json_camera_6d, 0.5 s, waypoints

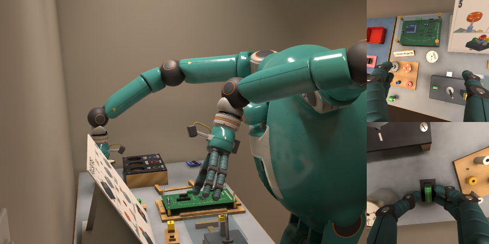R -275 215 2086, 7 98 18, 8 18 -98, 24, tips 0 -21 146, 12 20 147, -12 19 147. L 46 153 1336, -33 94 -13, -20 6 98, 126, tips 0 75 145, 12 -74 147, -12 -74 147. Base. Camera 600, -7 -98 -18
{"right": {"position": [-0.275, 0.215, 2.086], "rotation": [0.995, -0.079, 0.066, 0.079, 0.179, -0.981], "gripper": 0.024, "thumb": [0.000, -0.021, 0.146], "index": [0.012, 0.020, 0.147], "middle": [-0.012, 0.019, 0.147]}, "left": {"position": [0.046, 0.153, 1.336], "rotation": [-0.925, -0.344, -0.162, -0.196, 0.064, 0.979], "gripper": 0.126, "thumb": [0.000, 0.075, 0.145], "index": [0.012, -0.074, 0.147], "middle": [-0.012, -0.074, 0.147]}, "base": [0.000, 0.000, 0.000]}

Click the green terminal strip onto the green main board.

{"right": {"position": [-0.275, 0.215, 2.086], "rotation": [0.995, -0.078, 0.066, 0.079, 0.179, -0.981], "gripper": 0.013, "thumb": [0.000, -0.015, 0.146], "index": [0.012, 0.015, 0.147], "middle": [-0.012, 0.014, 0.147]}, "left": {"position": [0.046, 0.153, 1.336], "rotation": [-0.925, -0.344, -0.162, -0.196, 0.064, 0.979], "gripper": 0.126, "thumb": [0.000, 0.075, 0.145], "index": [0.012, -0.074, 0.147], "middle": [-0.012, -0.074, 0.147]}, "base": [0.000, 0.000, 0.000]}
